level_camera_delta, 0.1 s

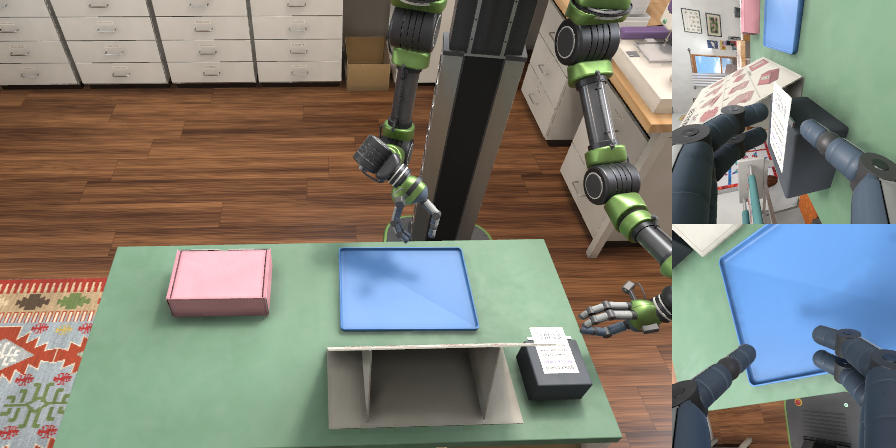R 221 999 886, 26 84 -48, -91 38 18, 48, tips 0 -33 145, 12 32 147, -12 32 147. L 581 1022 634, -95 31 -3, 31 95 1, 27, tips 0 23 145, 12 -22 147, -12 -22 147. Base. Camera 1971, 1 74 68, 100 -1 0

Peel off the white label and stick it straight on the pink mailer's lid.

R500500500500500500499t500500500i500500500m500501499 L481519499500500500499t500500500i500500500m500500500 B500500500
